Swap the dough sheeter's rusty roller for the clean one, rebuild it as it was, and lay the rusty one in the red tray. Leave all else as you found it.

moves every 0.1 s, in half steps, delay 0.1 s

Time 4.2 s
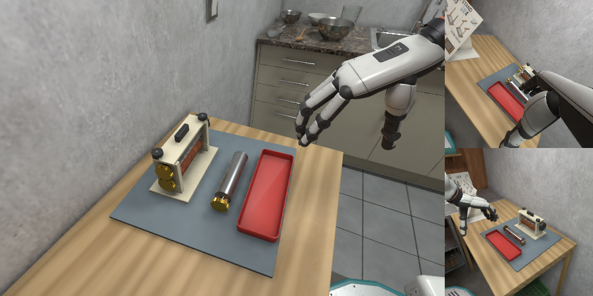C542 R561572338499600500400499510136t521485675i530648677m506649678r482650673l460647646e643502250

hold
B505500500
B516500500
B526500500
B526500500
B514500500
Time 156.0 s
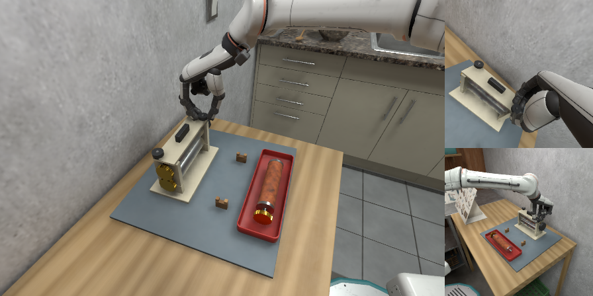C542 R485590389500600500403500524021t521546677i534589678m509588678r486557594l469555584e587519310

Rt501509497i499491498m500492497l501501496
R503498497501502501500t501511497m500492497r500500496
R503498497501516501500t501513496i498492497r500500496l501501496
R503496497500530500500t501513496i498492497m500492497r500500496
R503496497500542500500r499501496l500501497
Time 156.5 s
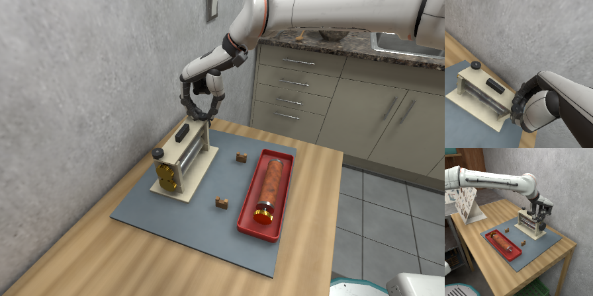C542 R485590389500600500405500532018t521547676i534587678m509586678r486558587l470557579e588518309

R501496496500552500500i498491498r499501496l500501497
R501496496503554500500
R500496494503554500500r500501496l500501497
R500496494501554499500
R501496496501554499500t502513496r500501497l500501498
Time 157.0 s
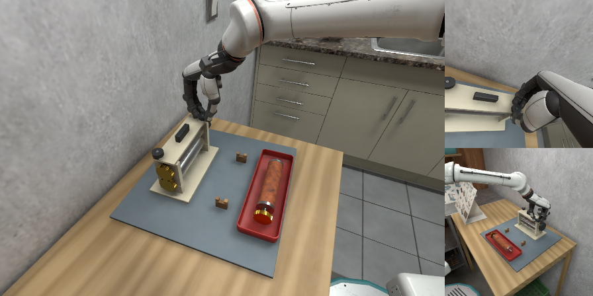C542 R485590389499600499431500573018t521547676i534587678m509586678r486559582l469559574e589514301

R500496494501558499500r500502498
R500496494501558499500
R498496496503560497500
R498496496501560496500
R498496496500560497500
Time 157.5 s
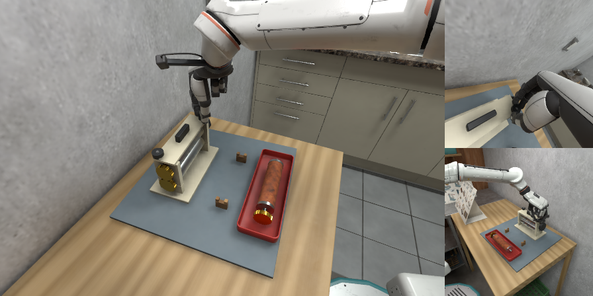C542 R485590389499600500481500598018t521547676i534587678m509586678r486560580l469560573e583516298

R500496497501562499500
R500496497501556499500
R499496499500546497500
R500496497500532497500
R500496497500516497500
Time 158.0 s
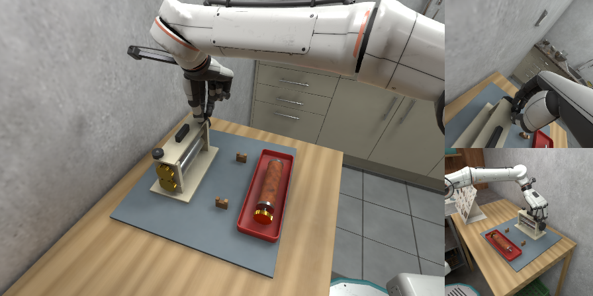C542 R485590389499600500530500595018t520546676i534586678m509586678r486560580l469560573e570527302

Rt504514496
hold
hold
R501498499
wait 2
Rt505514496m499492497
hold
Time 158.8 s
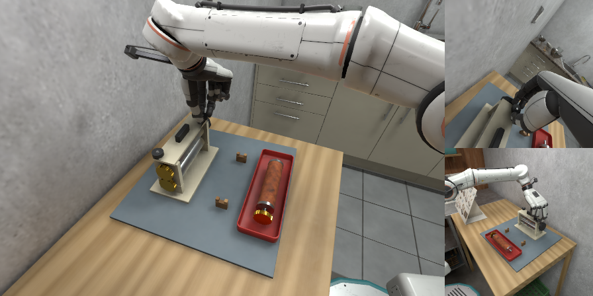C542 R485590389500600500534500594018t520546676i534586678m509586678r486560580l469560573e567530303

R503496497t503507499i499496499m500496499
Rt499500500i500499500m501500500
R501494499t499499500i500501500m501501500
Rt500499500i500501500m500502500
R501486499t500498499i500502499m500502499
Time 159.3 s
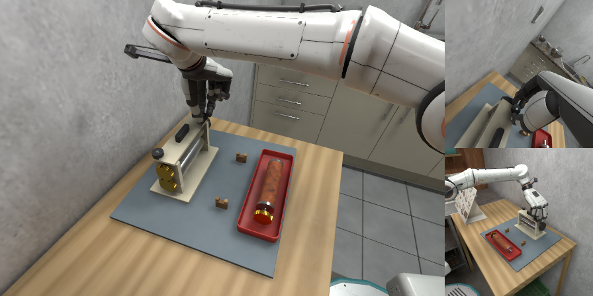C542 R485590389500600500534500594022t520545676i534588679m509587679r486560580l469560573e567530303

R503470497t500498499i500503499m500502499
R506450497500498500500t501491500i500510499m500509499r500500504l501498503
R508428494500494500500t501486501i500514500m500514500r500498505l500498504
R518424487500484500500t501483501i500516500m500517500r500496506l501497508
R530438476500470500500t501482501i500516501m500516501r500498507l500499505
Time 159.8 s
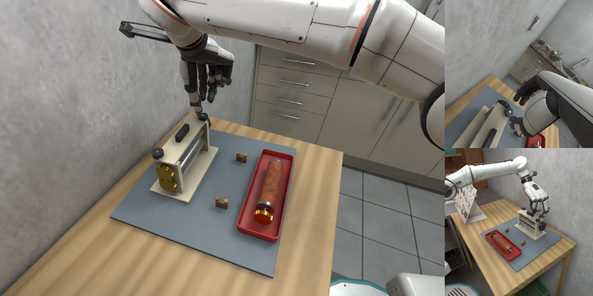C542 R486578388500600500531500595047t521533676i534601678m509600677r486559584l469557576e567529303

R543452469500460500500t501482500i500516500m500516500r500499506l500500504
R548470463500454500500t500488500i500512500m500512500r500501505l501500502
R551486460499450501500r500500503l501500502
R553494457499446501500t500499500r500500503l501500502
R558492455500444503500l500499502
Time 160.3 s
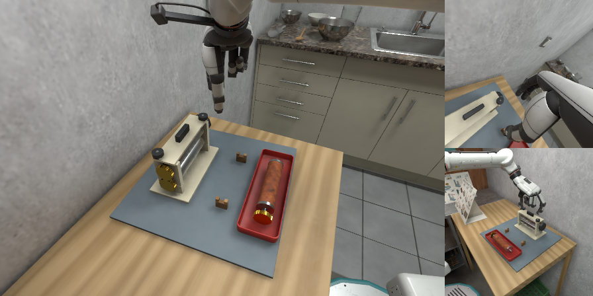C542 R497569379501600500488500599087t521512677i534620678m509620678r486557592l470556583e589510291

R555492458500448503500
R549492464500454500500
R539494473500464500500
R525496482499476501500
R511498491499488501500
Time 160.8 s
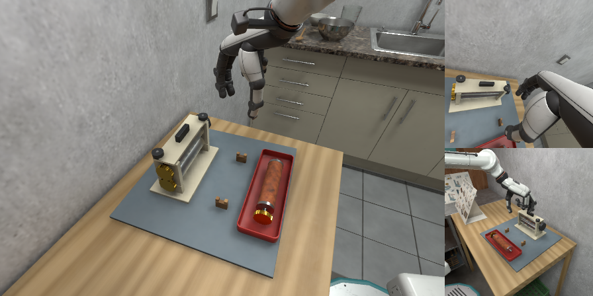C542 R509568369500600501447499585087t521513677i534620678m509620678r486557594l469555584e611501279

hold
hold
R503498500
hold
hold
hold
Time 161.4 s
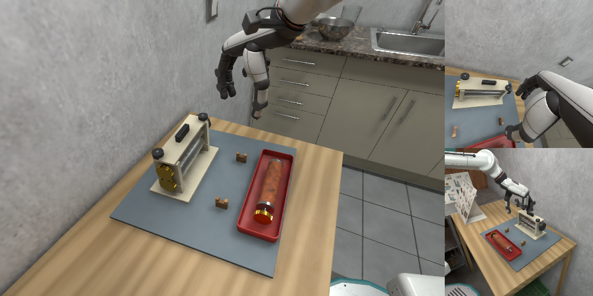C542 R510568369499600501444499583087t521513677i534620678m509620678r486557594l469555584e613501278

hold
hold
hold
hold
hold
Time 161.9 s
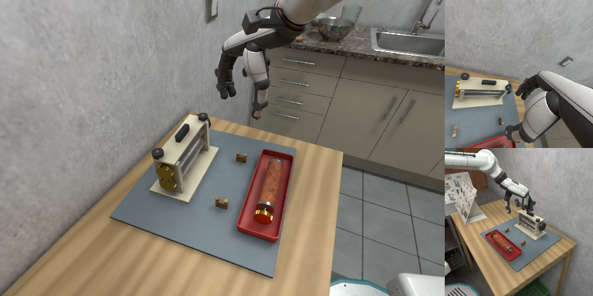C542 R510568369499600501444499583087t521513677i534620678m509620678r486557594l469555584e613501278

hold
hold
hold
hold
hold
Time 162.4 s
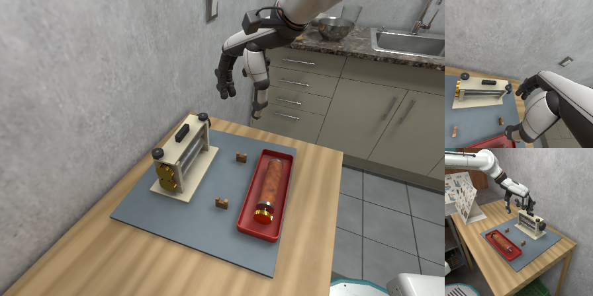C542 R510568369499600501444499583087t521513677i534620678m509620678r486557594l469555584e613501278

done
